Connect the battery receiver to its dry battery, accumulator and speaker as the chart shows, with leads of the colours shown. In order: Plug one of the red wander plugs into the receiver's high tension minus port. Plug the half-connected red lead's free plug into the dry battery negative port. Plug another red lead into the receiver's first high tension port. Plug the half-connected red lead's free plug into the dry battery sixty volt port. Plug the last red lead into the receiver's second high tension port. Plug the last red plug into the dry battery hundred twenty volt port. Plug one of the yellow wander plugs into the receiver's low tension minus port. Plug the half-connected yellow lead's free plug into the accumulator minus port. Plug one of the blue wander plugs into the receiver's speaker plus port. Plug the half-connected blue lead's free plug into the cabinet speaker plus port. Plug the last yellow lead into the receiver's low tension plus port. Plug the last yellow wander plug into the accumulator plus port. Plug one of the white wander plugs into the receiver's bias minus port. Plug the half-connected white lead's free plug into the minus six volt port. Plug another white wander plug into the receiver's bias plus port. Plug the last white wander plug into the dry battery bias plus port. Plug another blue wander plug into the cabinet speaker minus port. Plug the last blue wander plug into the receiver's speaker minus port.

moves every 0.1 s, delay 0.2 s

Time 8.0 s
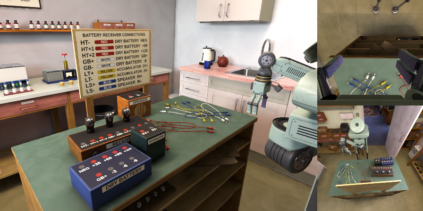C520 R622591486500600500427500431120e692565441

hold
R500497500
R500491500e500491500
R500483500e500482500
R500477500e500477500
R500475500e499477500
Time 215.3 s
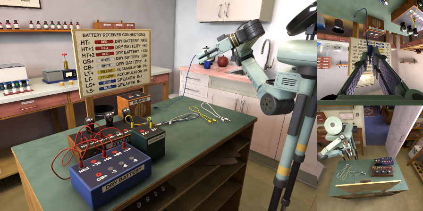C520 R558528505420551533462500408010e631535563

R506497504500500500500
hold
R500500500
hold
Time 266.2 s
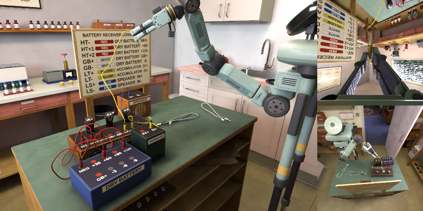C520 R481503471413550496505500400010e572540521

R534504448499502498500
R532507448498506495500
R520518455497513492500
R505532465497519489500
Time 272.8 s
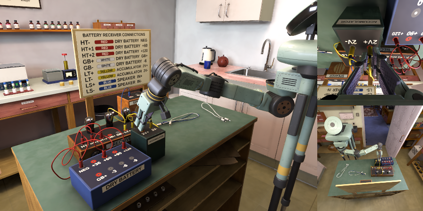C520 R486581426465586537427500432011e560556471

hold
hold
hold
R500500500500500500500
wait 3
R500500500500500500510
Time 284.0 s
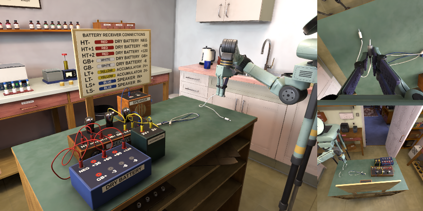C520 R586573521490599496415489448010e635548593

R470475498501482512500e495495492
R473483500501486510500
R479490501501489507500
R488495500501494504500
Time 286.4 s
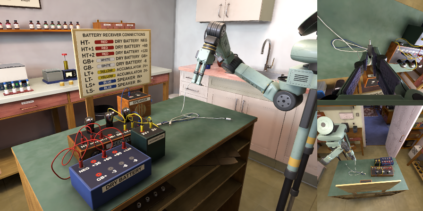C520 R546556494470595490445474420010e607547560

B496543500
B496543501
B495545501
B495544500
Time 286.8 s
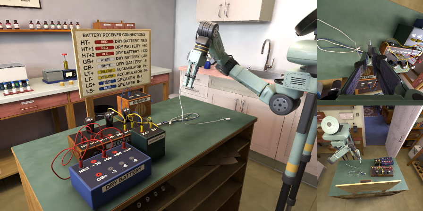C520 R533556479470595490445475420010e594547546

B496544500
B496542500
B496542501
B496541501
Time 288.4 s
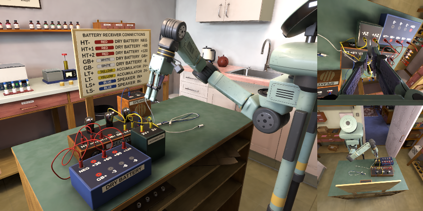C520 R495556434470595490446475420010e556547502

B500501500
hold
hold
hold
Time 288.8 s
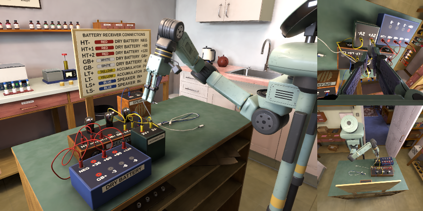C520 R494556433470595490446475420010e556547502

hold
hold
R488498501501495503500
R475497503502490507500
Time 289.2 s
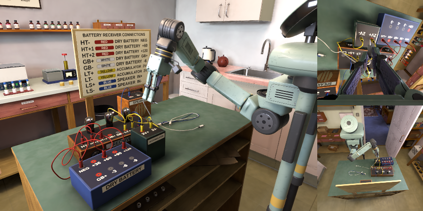C520 R494556433470595490446475420010e556547502

R462499505503485511500
R453500506504481515500
R444502507507477518500e492514499
R440506509509476520500e492517500
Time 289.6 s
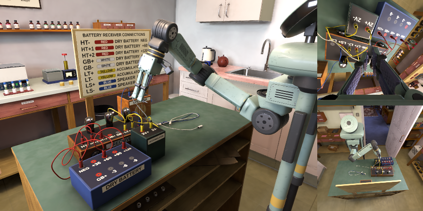C520 R478556435459590486468472409010e552551500

R441514510510476520500e493523503
R445525510511476521500
R463538507512479521500
R482549506512482520505
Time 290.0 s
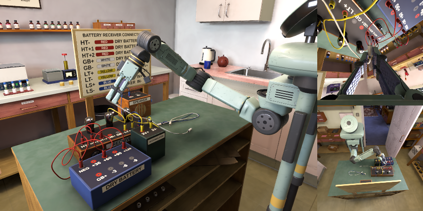C520 R451564439439577480514485402010e549560501

R500549505509488514500e518540526
R511542505504493507500e519531522
R514531504e516521516
R512522504e511514510
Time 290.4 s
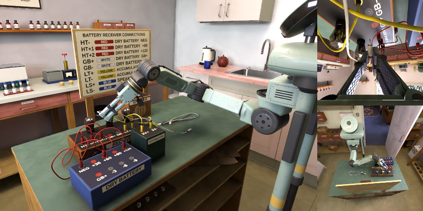C520 R451584441429567477531500405011e555577511

R507512503
hold
hold
hold
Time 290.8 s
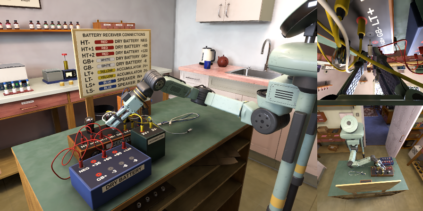C520 R454588442430567477531500405011e558581514

R501503500499500504500
R501505501499500508500
R501506501499500506500
R502505500
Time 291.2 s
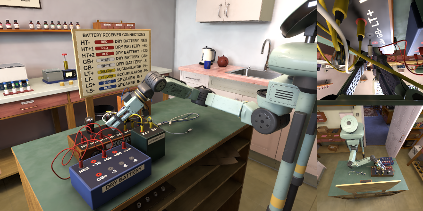C520 R454589442426563477531501405011e560584515

R503504501
R503503501
R502505501
R500505500
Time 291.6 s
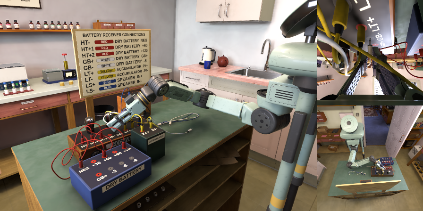C520 R455590442425561476531501405011e561587516

hold
hold
R502501501
R505499501500500499500
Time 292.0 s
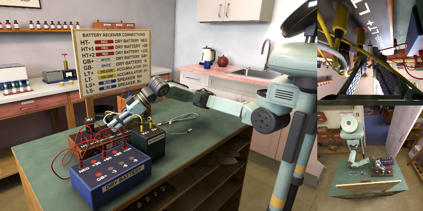C520 R455591442425561476531501405011e561587516

R506498502501500495500
R506499502503500491500
R505500502504500489500
R505500502504501487500
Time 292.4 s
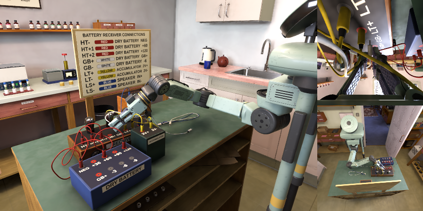C520 R457590443430567477531500405011e561584516

R504501502504501486500
R504501501505500487500
R503502500505500486500e488478487
R501503500505500486490
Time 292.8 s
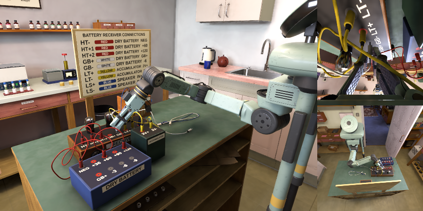C520 R458589444442579482530500405011e556576511

R499506499503500491500
R499510499501500496500
R499509500500500498500
hold
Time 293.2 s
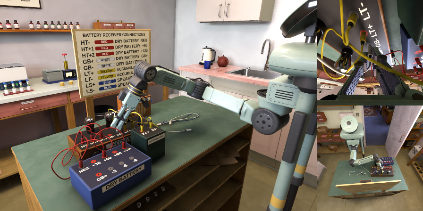C520 R458590444452586485530501405010e552571507

hold
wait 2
R499511499501500498500
R499515499501500496500
R499516499
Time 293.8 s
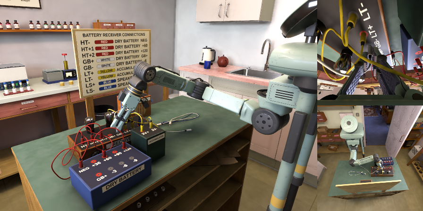C520 R458590444452587485531501405010e551571507

R499516499
hold
hold
R499509499500500498500
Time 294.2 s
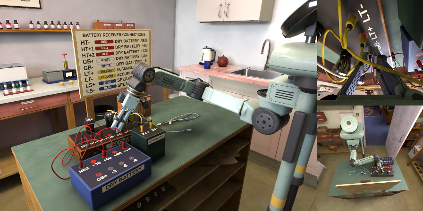C520 R458592444454587486530501405010e551571506

R499504499499500499504
R499501499499500500500
R500499499
R500498499500499501500
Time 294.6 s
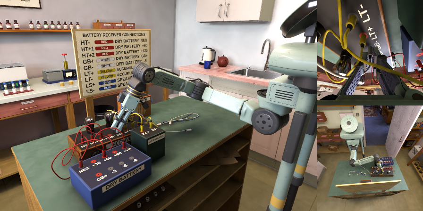C520 R458592444454588486530500405011e551571506

hold
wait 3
R500500500500500500500
hold
hold
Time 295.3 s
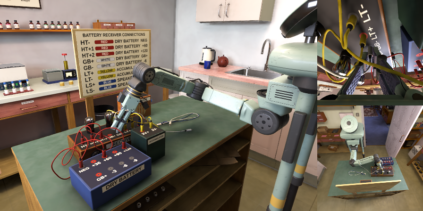C520 R458592444454588486531501405011e551571506

hold
R500500500500500500510
R500500500500500500508
hold
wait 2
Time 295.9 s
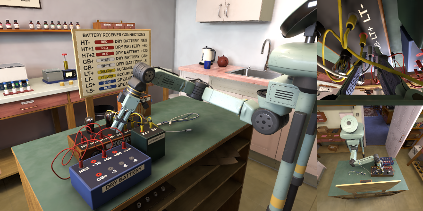C520 R458592444454588486531501405019e551571506

hold
R507490502499500501506
R516480505
R525469508
R529463509
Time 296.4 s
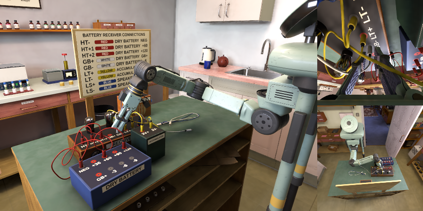C520 R463586445453587485531500405025e553570508

R526454509501500498500e513472504
R524447509501500497500
R527453511501501494500
R534464517502502491500
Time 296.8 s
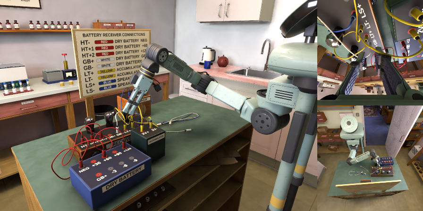C520 R473568448454588486531501405025e559560510

R544484524502501491500e522486511
R552500528502501491500e539488522
R555512530503501490500e545493525
R555519530503501490500e551493524
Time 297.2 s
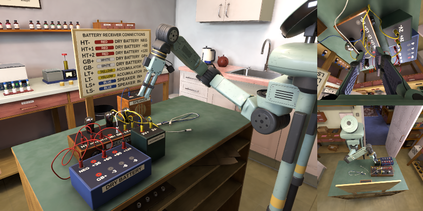C520 R492559458465593489529500404025e569552515

R552526528502501490500e548500521
R548531526502501490500e546504518
R541542522502501490500e543505514
R534550518502502490500e532513512
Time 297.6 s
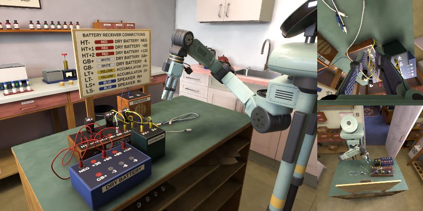C520 R515569470478597493527500404025e591552525

R530553516502502490500e532509509
R529553516503501491500e532504506
R526547514503501492500e524510506
R521540511502501493500e515515506
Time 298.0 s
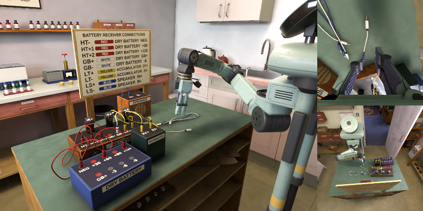C520 R529592478491600498525500403025e606556529

R513532507501501495500e510513505
R508524504501500497500e504508502
R503512502
R500503500500500499500
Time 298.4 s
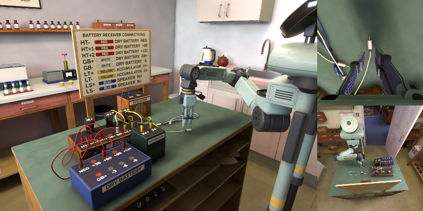C520 R536608482499600500524500403025e610561531

R500500500
hold
hold
hold
R500505499500497500493
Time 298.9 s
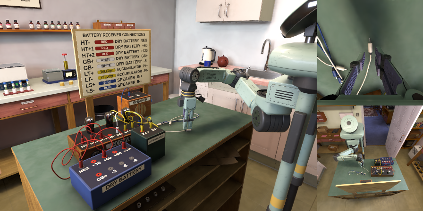C520 R536608482500600500524500403025e610561531

R500509498500495500500
R500511499
R500511500500499500500
R500508500
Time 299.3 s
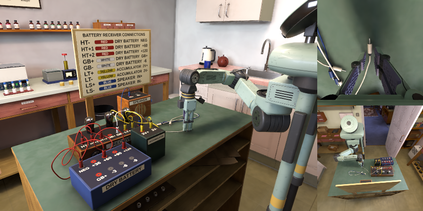C520 R536611481500600500529500404018e610564531

R500505500
R500502500
hold
R500500500500500500482
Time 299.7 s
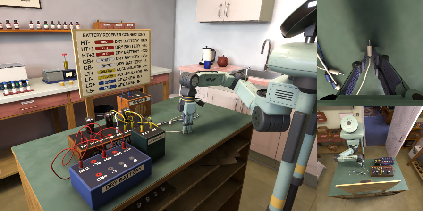C520 R536614481500600500529500404018e610565532

hold
hold
hold
hold
hold
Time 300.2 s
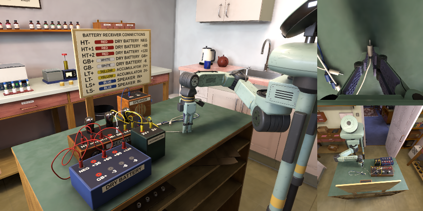C520 R536614481500600500529500404011e610565532

hold
hold
R497489499
R494476497
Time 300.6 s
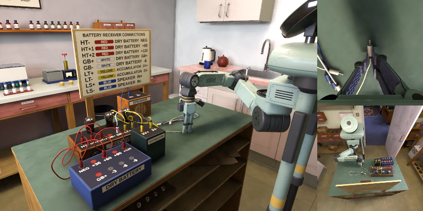C520 R536614481500600500529500404010e610565532

R491463495e488478494
R488454493e484473491
R486446492e483470489
R485443492e481469486
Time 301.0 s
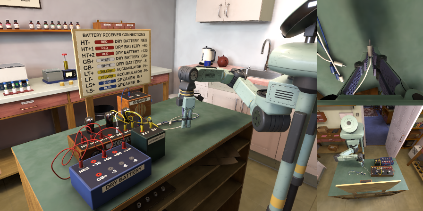C520 R533601480500600500529500404010e605556529

R485440491500500502500e482470485
R485438491499499505500e486472485
R486440490498499511500e496477488
R486441487498498517500e502483491
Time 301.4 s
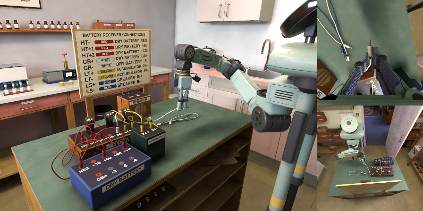C520 R526575476498600500529500404010e598544523

R485442479498498521500e502485492
R484447472497498521500e498485491
R483448467497498520500e495483488
R483450467497497518500e484488488
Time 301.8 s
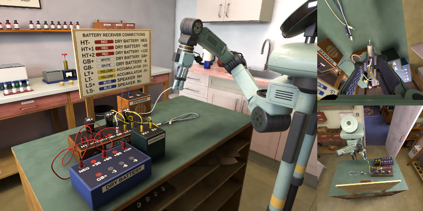C520 R519547466469595495531505405010e597536519

R482449467497497517500e476491487
R481450466497498515500e471491484
R478457462497498514500e467491480
R474466457497498514500e461496478
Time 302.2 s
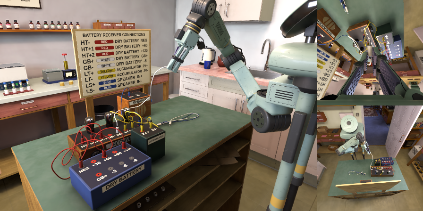C520 R512524451447584490533509406010e588530512

R470481451497498512500e453504476
R467494447497497511500e448511474
R464503446497497509500e452512473
R465509449497498508500e455515472
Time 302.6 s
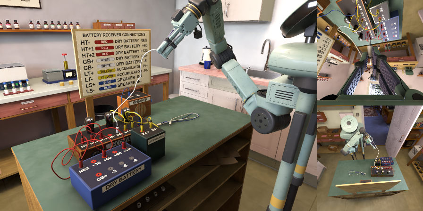C520 R501515434435575485534511407010e569531501

R469524454498497507500e462522480
R472540460498497505500e466532488
R475548467497497503500e468538491
R476551469497497502500
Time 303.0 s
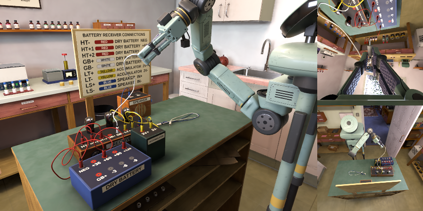C520 R486524410428566479537511408010e552539491

R477551471497496501500
R477553471497496500500
R476554472497496498500
R477555474498496497500e485531492
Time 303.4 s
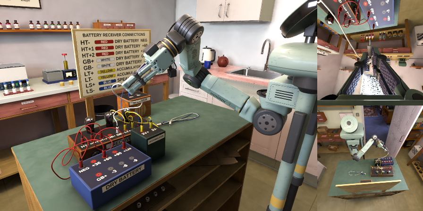C520 R476546397428564472542508409010e542554488

R483556481498496496500e490530497
R489557488497496495506e494534503
R494554495498497496500e497534506
R498547499499498498500e500528507
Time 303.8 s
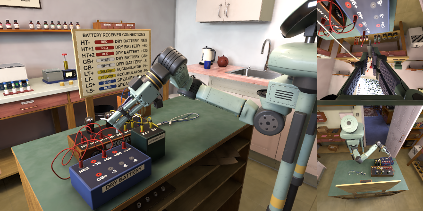C520 R468567388433566467547503412010e536568486

R500536500
R500525500
R500514501
hold
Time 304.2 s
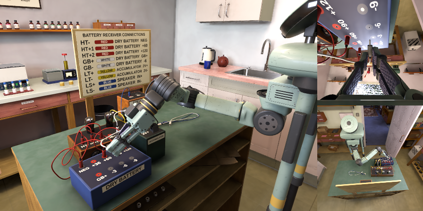C520 R467587388436567464549500413010e537578489

hold
hold
R501503500498500503500
R501505501496500507500
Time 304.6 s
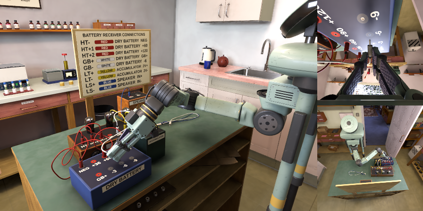C520 R467588388436568464549500413010e537579489

R501506502
R502505501499499502500
R502504501
R503503501
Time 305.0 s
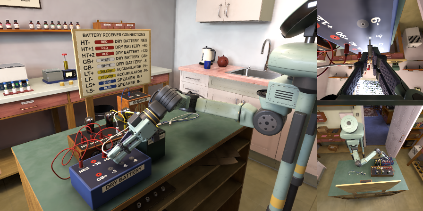C520 R468590388431561461549500413011e539584492

R502504501
R499502500
R499502500
hold
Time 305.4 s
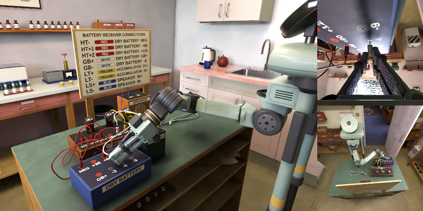C520 R468591388432562461549500413011e539584492

hold
R502500501
R505499503500500499500
R506498503502500496500
